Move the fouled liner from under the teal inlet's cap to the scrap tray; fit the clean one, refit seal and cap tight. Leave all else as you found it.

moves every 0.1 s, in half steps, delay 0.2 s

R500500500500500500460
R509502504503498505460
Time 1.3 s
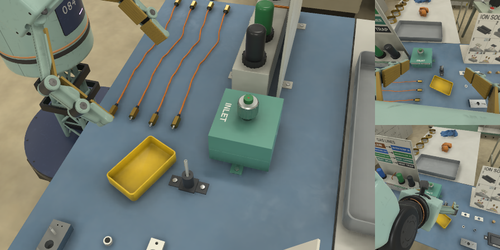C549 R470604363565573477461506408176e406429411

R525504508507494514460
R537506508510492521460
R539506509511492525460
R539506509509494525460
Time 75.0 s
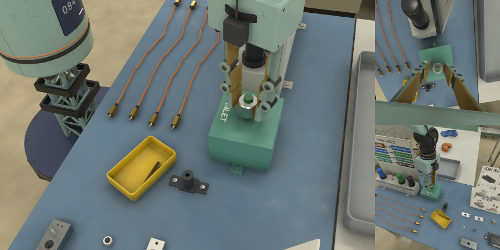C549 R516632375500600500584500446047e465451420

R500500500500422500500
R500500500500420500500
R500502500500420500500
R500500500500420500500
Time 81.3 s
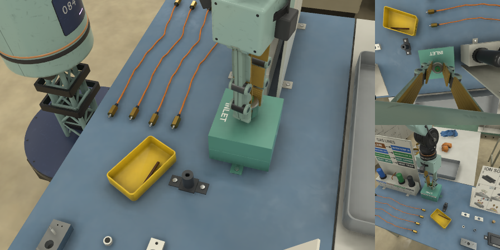C549 R516632374500600500559500580037e465451419

R500500502502580500500
R500500502500580500500
R500500502500580500500
R500500502502578500500
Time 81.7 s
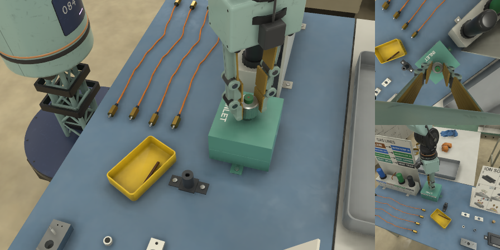C549 R516632374500600500595500530037e465451419

R500500502502578500500
R500500502500580500500
R500500502500580500500
R500500502500580500500
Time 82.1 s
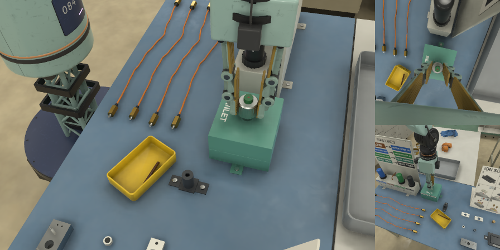C549 R516632374500600500595500470037e465451419

R502500502500580500500
R502500502500580500500
R502500502500580498500
R502500502500580498500
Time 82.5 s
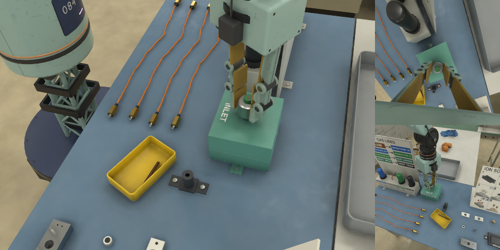C549 R516632374499600499559500419037e465451420

R502500502500578498500
R502500502500578500500
R502500500500580500500
R502500500500580500500
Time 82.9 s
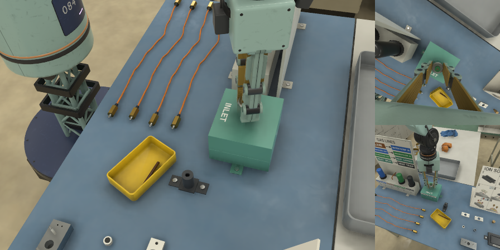C549 R516632375500600500501500400037e465451419

R502500500500560500510
R502500500500528500500
hold
hold
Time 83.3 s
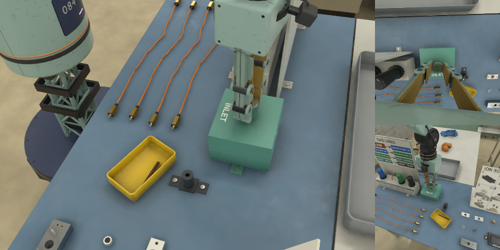C549 R516632375499600500454500411037e465451419

hold
hold
R500500500500480500500
R500500500500448500500
R500500500500428498500
